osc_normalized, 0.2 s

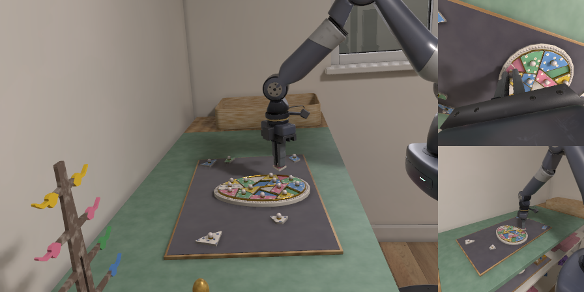R 528 -76 71, 0 -1 -100, -55 84 0, 11. Base. Camera 582 1128 484, 10 -95 -28, -99 -8 -8

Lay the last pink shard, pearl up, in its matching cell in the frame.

[-0.031, 0.059, -0.038, 0.008, -0.007, -0.189, 1.00, 0.000, 0.000, 0.000]
